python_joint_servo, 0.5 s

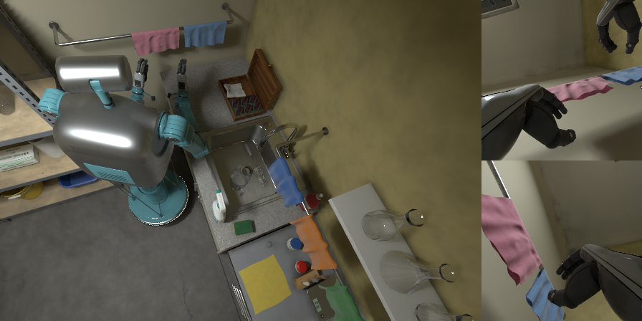R joints 13 19 -33 101 49 48 -44, 515 -142 269, 98 7 19, -19 -1 98, 33, tips 15 23 124, 21 71 126, 4 71 126. L joints 12 5 -33 83 29 56 -36, 515 78 205, 98 -6 21, 21 5 -98, 34, tips 15 -23 124, 21 -71 125, 4 -72 125. Torso joints 411. Base. Camera -442 -459 1278, 42 -7 -91, 16 -98 15
right.servo_j([0.220, 0.323, -0.583, 1.762, 0.851, 0.839, -0.768])
right.gripper.move(0.033)
right.move_thumb(0.015, 0.023, 0.124)
right.move_index(0.021, 0.071, 0.126)
right.move_middle(0.004, 0.071, 0.126)
left.servo_j([0.212, 0.093, -0.582, 1.443, 0.510, 0.981, -0.632])
left.gripper.move(0.034)
left.move_thumb(0.015, -0.023, 0.124)
left.move_index(0.021, -0.071, 0.125)
left.move_middle(0.004, -0.072, 0.125)
torso.move(0.411)
base.move(0.000, 0.000, 0.000)

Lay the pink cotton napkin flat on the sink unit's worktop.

right.servo_j([0.559, 0.263, -0.771, 1.234, 0.641, 1.226, -0.328])
right.move_index(0.021, 0.070, 0.126)
right.move_middle(0.004, 0.070, 0.126)
left.servo_j([0.312, 0.100, -0.605, 1.280, 0.377, 1.261, -0.612])
left.gripper.move(0.033)
left.move_middle(0.004, -0.071, 0.125)
